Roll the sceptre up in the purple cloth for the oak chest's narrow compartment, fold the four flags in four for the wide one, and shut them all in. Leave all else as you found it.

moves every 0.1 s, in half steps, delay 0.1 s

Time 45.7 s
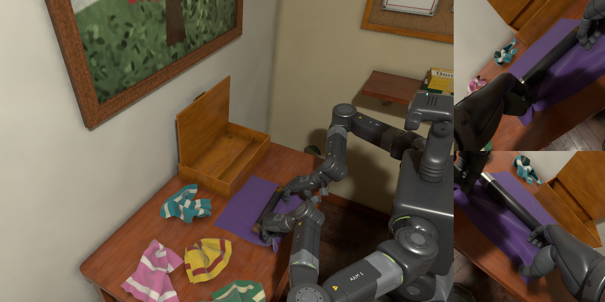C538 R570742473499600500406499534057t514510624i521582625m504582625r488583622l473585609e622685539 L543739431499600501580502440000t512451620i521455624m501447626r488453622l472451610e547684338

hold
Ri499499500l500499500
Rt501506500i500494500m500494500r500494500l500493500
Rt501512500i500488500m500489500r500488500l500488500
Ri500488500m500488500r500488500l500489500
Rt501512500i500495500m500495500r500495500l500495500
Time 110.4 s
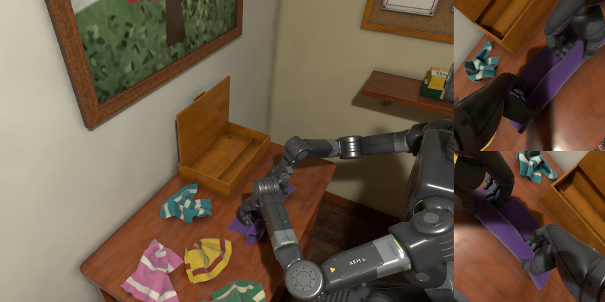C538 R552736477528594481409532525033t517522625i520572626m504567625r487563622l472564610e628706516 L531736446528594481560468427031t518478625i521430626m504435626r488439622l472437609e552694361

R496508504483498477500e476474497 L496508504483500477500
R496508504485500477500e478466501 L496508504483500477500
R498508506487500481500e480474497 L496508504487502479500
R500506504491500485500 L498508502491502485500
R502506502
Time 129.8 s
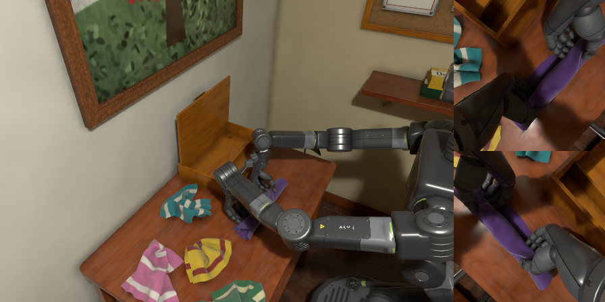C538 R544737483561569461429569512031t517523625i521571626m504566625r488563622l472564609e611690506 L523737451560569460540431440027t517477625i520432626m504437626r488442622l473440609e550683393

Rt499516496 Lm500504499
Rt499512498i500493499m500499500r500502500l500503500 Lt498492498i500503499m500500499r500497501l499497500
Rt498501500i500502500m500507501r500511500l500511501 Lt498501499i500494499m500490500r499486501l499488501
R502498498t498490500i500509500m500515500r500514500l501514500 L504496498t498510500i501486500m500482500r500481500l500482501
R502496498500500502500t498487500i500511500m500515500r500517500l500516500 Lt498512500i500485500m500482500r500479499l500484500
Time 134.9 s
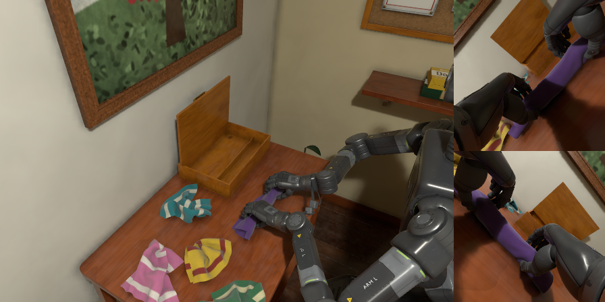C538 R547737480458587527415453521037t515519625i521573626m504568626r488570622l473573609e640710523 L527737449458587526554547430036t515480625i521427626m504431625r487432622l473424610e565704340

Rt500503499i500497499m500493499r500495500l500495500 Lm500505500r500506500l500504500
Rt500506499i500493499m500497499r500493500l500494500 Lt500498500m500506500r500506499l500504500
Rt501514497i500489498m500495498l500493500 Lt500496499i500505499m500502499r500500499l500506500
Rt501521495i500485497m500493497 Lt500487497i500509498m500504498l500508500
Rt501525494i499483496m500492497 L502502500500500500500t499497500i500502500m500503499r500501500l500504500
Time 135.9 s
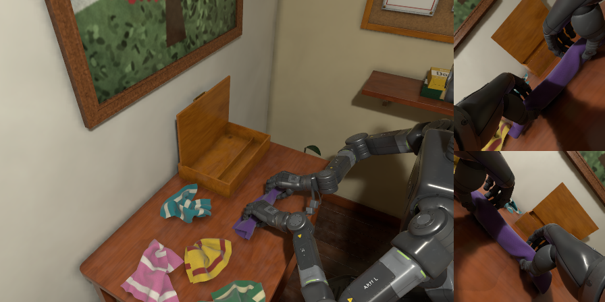C538 R548736480458587527415452521032t517521625i520571626m504566626r488560622l473561609e640710523 L527737449458587527554547431034t516479625i521428626m504433626r487438621l472436610e565704340

Lt500485497i500509498m501506498
Rt500523494 Lt500483497i500510498r500501500
Lt500483496m500507498
R500504502498498496500 L498500502496500496500t500482496i500511498
R498502504495498490500 L496500504493500490500t500481496
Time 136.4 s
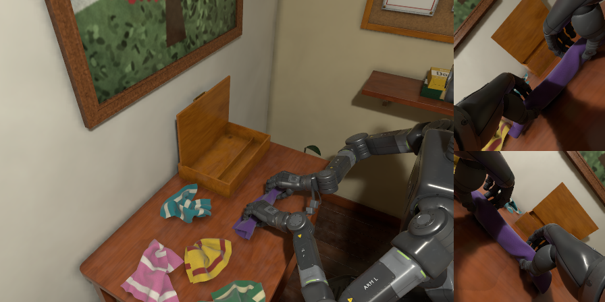C538 R548736480458587527415453521032t517522625i520571626m504566626r488560622l473561609e640710523 L527737448458587526554547431033t516479625i521428626m504433626r487439621l472436610e565704340

R494502508489498481500 L494498506489500483500t500480495i500512497
R490500507484498475500t499522494 L492498505483500477500t500479494m501508497
R489500509482498471500r500499500e479472509 L492496507482498473500t500478494i500513497l500501500
R489500509482498471500 L492496507482498471500t500478494m500509497
R489500509482498471500t499520495i501485496 L492498507482500471500t500480495m500508498
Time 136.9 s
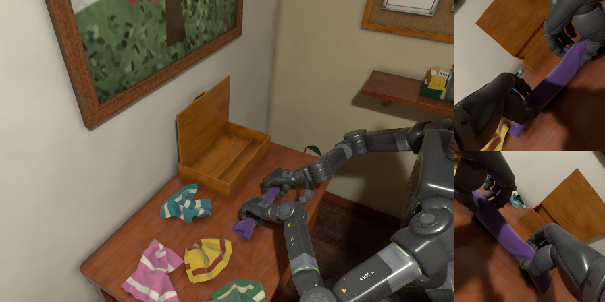C538 R546736481475596515407472525031t518522624i520571626m504565626r488560622l473561609e637706524 L526736449475596515562527427031t517477624i521429625m504433626r487439621l472437610e559699344

R492500507482498471500t498514497i501488497m500495498 L492498505482500473500t499486497i500509498m500507498
R492500505484498471500t497509498i501490498m500497499 L494500506482500473500t498492499i500506499m501505499
R494502506484498471500 L494500506482500473500
R494500506482498471500 L494500504482500471500
R494502504482500471500 L494500504482500471500
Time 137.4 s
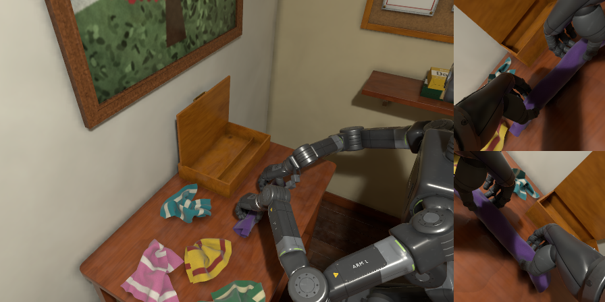C538 R544736483501600500404501526032t518521624i521570626m504565625r488559622l473561609e631701524 L524735451501600499566499425031t517477625i521429625m504433626r487439621l472437610e553693354

R494502504482500471500 L494502506482502473500
R496502506482498471500 L492502505484502473500
R496502506482498471500t498511498 L494502506484500473500
R494502506482500473500t498512498m500497499 L494502506482500473500
R494502504484500473500t498513498i500490498 L494502506482500473500
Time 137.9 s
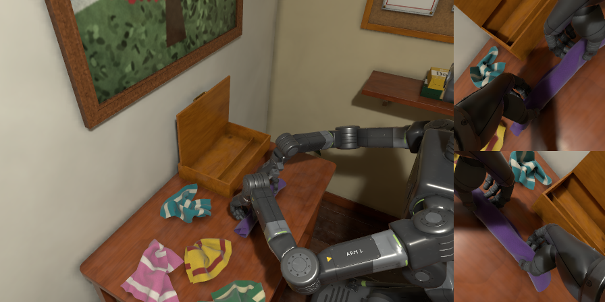C538 R543736483526595483408530524031t518521624i521570626m504564625r488559622l473561609e624696520 L523736451526595483562470427031t517478625i521430625m504434626r487439621l472437610e550689365

R494502506484498473500t497502500i500497499m500499500r500498500l500499500 L494502506482500473500t499490498i500506499m500505499
R494502506484498473500m501495500r500494500l500495500 L494502506484500475500
R496502506482500473500 L494502506484500475500t499489498i500506499r500501500
R496504504482500473500i500498500m500494500r500494500l500495500 L494504504484500473500t499490498
R494504506484500473500m500493499r500494499l500494500 L494504504482500473500t499489498
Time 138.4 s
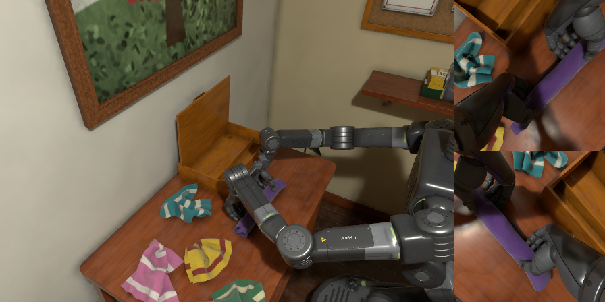C538 R541737484549581469419556517031t517519625i521568625m504562626r488555622l472557609e616692513 L521736452549582469551445434030t517478625i521431625m504434626r487439621l472437610e549685381

R496502504487500479500m500493499r500493499 L496504504485502479500l500501500
R498500504491500485500i500501500m500492499r500493499l500494500 L498502502489502485500t499488497i500506499m500505498
R502498502495500492500m500492499 L502500500495500492500
Rm500491498
Rt499506500i500499500m501495498r500501500 L502498498500500500500t499488498
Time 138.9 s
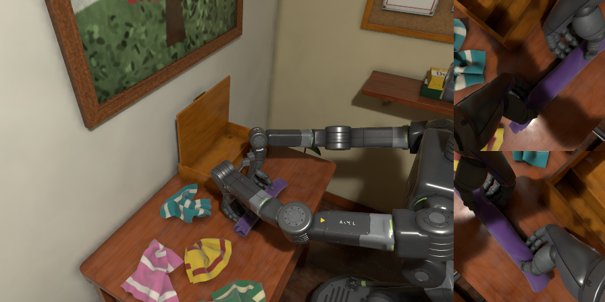C538 R541737485561569461428569510030t516518625i521568626m503558628r487548622l472550610e607685503 L520737453561569461541431440030t517478625i521431625m504435626r487440621l472438610e551681398

R502498500500500500500t499515498i500494499m501493497r500507500l501507500 L502498498t499489498
Rt500522495i500490497m501492495 Lt499490498i500505499m500504499
Rt501528493i499488497m501489495r500504500l500505500
Rt500521495i500494499m501490496 Lt499489498i500506499
Rt500516497i500499501r500499500l500499500 Lt499491498i500504499
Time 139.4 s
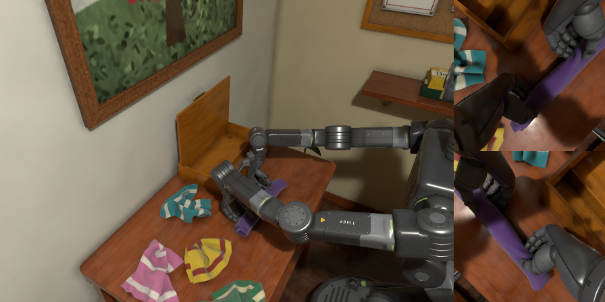C538 R541737485561569461428569510020t516524624i521559623m504559628r487554622l473555609e607684502 L520737453561569461541431440027t516476624i521432625m504436626r487440621l472438610e551681398

Rt499510498i500501501m500489496r500498500 Lt499490498i500504499m500504499
Rt499512498i500499500m500488495l500498500 Lt499499500i500502500m500503500r500502500l500503500
Rt499511498 Li500504500m500506499r500505500l500506500
Rt500512498i500499500m501489496r500499500
Lt499497500i500498500m500498499r500497500l500499500
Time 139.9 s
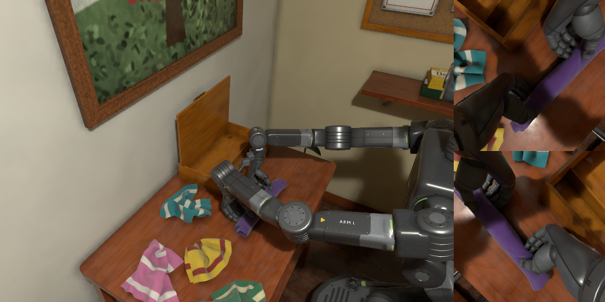C538 R540737485561569461428569510020t516524625i521559624m503558628r487552622l472553609e607684502 L520737453561569461541431440026t516477625i521435625m503438626r487443622l472442610e551681398

Rt500508498i500504500m501496497r500505501l499505501 Lt499502500i500490500m501486499r500484500l500483500
Rt499498499i500513501m500510498r500519501l498517502 Lt499509500i500483500m501481499r500478500l500481500
R504498498t499489500i500521501m500522498r499530501l500527500 L502496498t499515499i500484500m501482500r501483500l500482500
R504496498502500502500t499486500i500519501m500519498r501523499l500523499 L502494498t500511499i500491499r501488500l500485499
R504494500m501514498 L502494500502500502500t500505500i500497500m500490501r500493500l501490499
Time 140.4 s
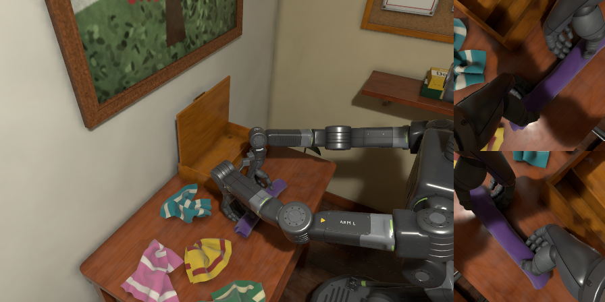C538 R541737484561569462428569510039t515519625i521575626m503572627r487573623l471573611e607684502 L520736453561569461541431440051t515487624i521418625m505423624r488423622l472423610e551681398

Rm501507499r501506499l501508499 Lm499492501
R502496500t500499500r500504499 L504496500t500499500m499493500
R502496498500500502500m500505500 Li500501500m499495500r500498500
Rr500503500
Rr500501500
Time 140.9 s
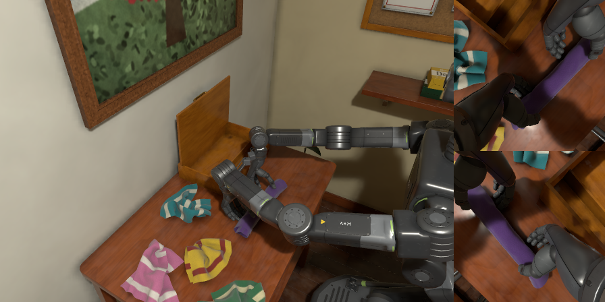C538 R541736484560570462427568511056t515511625i521582626m504582625r488582621l472585609e608685504 L520736453560570462541432439057t515489624i521417625m504417625r487417622l473415609e551681396

Rm499502500
Lm500497501
R502498500 L502498500500500502500
R502496500504500504500 L502496500502500506500
R504492500507500510500 L504492498507500512500m500498500e488502463
R506486498513500519500e529516542 L504486496513500519500m500499500
R508480498516500527500m500499500 L506482496516500525500m500502500
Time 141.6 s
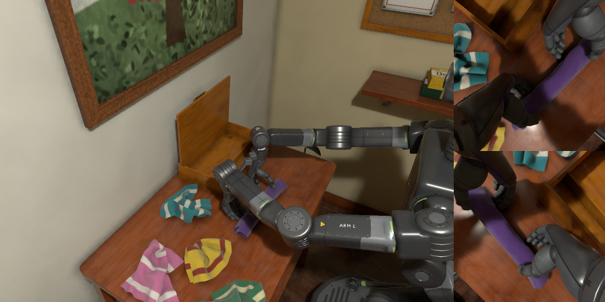C538 R540736485558573464425565513057t515511625i521582626m503584625r488583621l472585609e610687506 L520736453557574463544435438058t515489624i521418625m504415626r488417622l473415609e550682392

R510480497518500529500 L508480496518500529500m500503500
R508484496518500529500 L510482497518500529500
R508488495518500529500 L508488495518500529500
R510494495518500529500 L508494495520500529500
R510498495518500531500 L510496495520500529500
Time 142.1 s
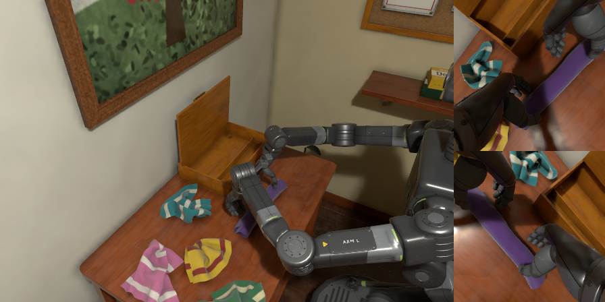C538 R541732484536591478411541521056t515511625i521582626m503583625r488583621l472585609e619691517 L521732452535591476558459429056t515489624i521418625m504417626r488417622l473415609e548684374

R510498497518500531500 L512496495518500529500
R512498495518500529500 L510498495518500529500
R510498495518500529500 L510500495520500529500
R510500495518500529500 L510498495520500529500e513510453
R510498495518500529500 L512498495518500531500
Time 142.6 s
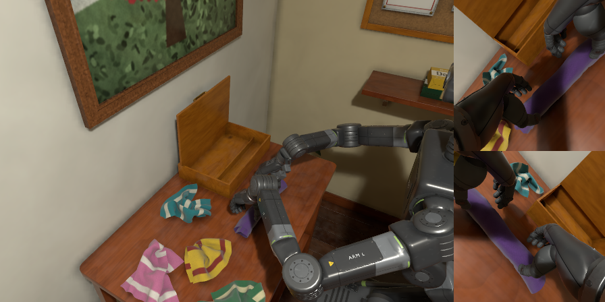C538 R542732484509599494404510526056t515511625i521582626m503583625r488583621l472585609e627696523 L522732452509599494565489425056t515489624i521418625m504417626r488417622l473415609e550689359

R510498495518500529500 L512500495518500529500
R510500495518500529500e521514509 L510502495518500529500
R510506495518500531500e524518507 L508504495518500529500
R510512495518500531500 L510510497518500529500
R510518497518500529500 L510516497520500529500
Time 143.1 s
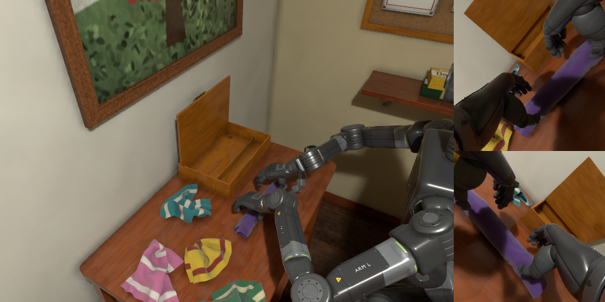C538 R543733483481598511405479525056t515511625i521582626m503583625r488583621l472585609e633701526 L523733451481598511564520426056t515489624i521418625m504417626r488417622l473415609e555693348

R508518496518500529500 L508518496520500531500
R506516496516500525500 L506516496516500527500
R506512498513500519500 L506510498511500519500
R504506500507500510500 L504506498505500510500
hold
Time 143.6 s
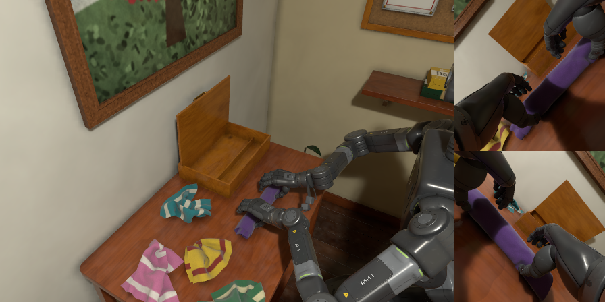C538 R544737482460588525413454520057t515511625i521582626m503583625r488583621l472585609e639708524 L524737450459588525556546431056t515489624i521418625m504417626r488417622l473415609e563703342

hold
Rt500500499 Lt500500501
hold
hold
R502500500496500498500 L502498502498500496500
R502500500494502494500 L500498502495502492500t500499500
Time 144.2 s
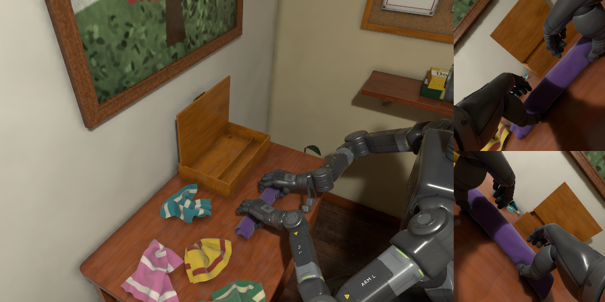C538 R544737482458587526414453520056t515511624i521582626m503583625r488583621l472585609e639708524 L524737450458587525555547431057t515489625i521418625m504417626r488417622l473415609e563703342

R502500500493502488500t500500501 L500500502493502490500
R502500500491502485500e486488501 L500502502491502485500e479476509
R502500500489502485500 L500502504489504483500
R504502500489504485500 L498500502489504485500
R504500500493502488500 L500500502493502490500
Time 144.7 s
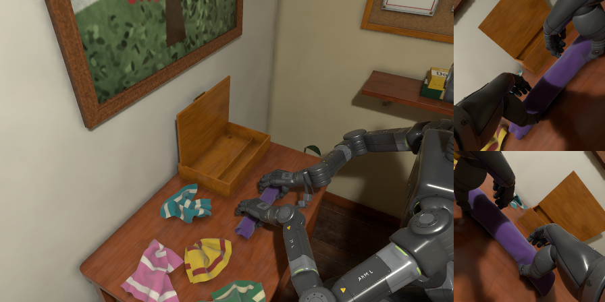C538 R545738482470593519410465525057t515511625i521582626m503583625r488583621l472585609e637707524 L524738451470593519558534426056t515489625i521418625m504417626r488417622l473415609e559699344

R502498498496502492500 L502498500496500494500
L502498500498500496500
R502498500498500500500
hold
R504498502500500500500
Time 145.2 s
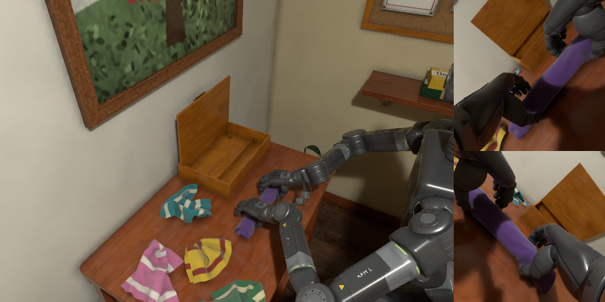C538 R545739482474595517408471527056t515511625i521582626m503583625r488583621l472585609e636706524 L524739451474595517560529425056t515489625i521418625m504417626r488417622l473415609e558697345

Rt500504500i500496500m501496500r500495500l500496500 Lt500497500i500504500m500505500r500504500l500506500
R502498500m501495500 Lt500496500i500505500r500505500
Rt500504500i500495500m500495500r500495500l500496500 Li500505500m500505500r500505500l500506500
Rt500504500i500495500m500495500r500495500l500496500 Lt500496500i500505500m500506500r500505500l500506500
Rt500504500i500495500m500495500r500495500l500496500 Lt500496500i500505500m500506500r500505500l500506500
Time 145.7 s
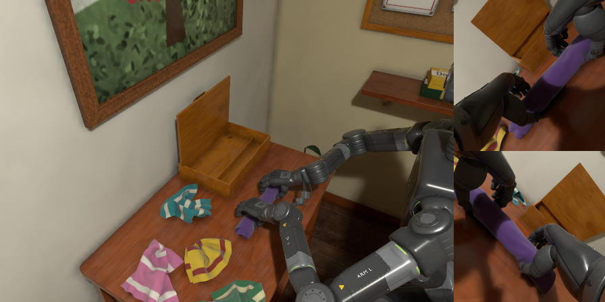C538 R545739482475595517408471527049t515515625i521579626m504578625r488578621l472581609e636706524 L524739451474595517560529425048t515486625i521423625m504422626r488422622l473422609e558697345

Rt500504500i500494500m500495500r500495500l500496500 Lt500495500i500505500m500506500r500505500l500506500
Rt500505500i500493500m500495500r500496500l500496500 Li500505500m500506500r500505500l500505500
Rm500495500r500496500l501496500 Lt500494500i500506500m500506500r500505500l500505500
Ri500497499m500495500r500496500l501496500 Lt500494499m500506500r500505500l500505500
Rt500502499m500495500r500496500l500496500 Lt500497499i500507499m500506499r500505500l500505500
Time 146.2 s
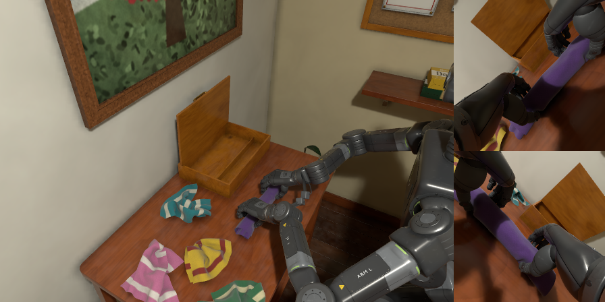C538 R545739482475595517408471527042t515516625i521575626m504571625r488571621l472574609e636706524 L524739451474595517560529425041t515485625i521427626m504431626r488429622l473430609e558697345

Rm500494500r500496500l500496500 Li500507499m500506499r500505500l500505500
Ri500499500r500496500l500496500 Li500507499m500507499r500505500l500505500
Rt500502500m500493499r500496500l500495500 Lt499496500r500505500l500504500
Rm500493499r500496500l500495500 Lt499496500i500506500m500506500r500505500l500504500
Rt500505500i500498500m500497499r500499500l500498500 Li500506500m500507500r500505500l500504500
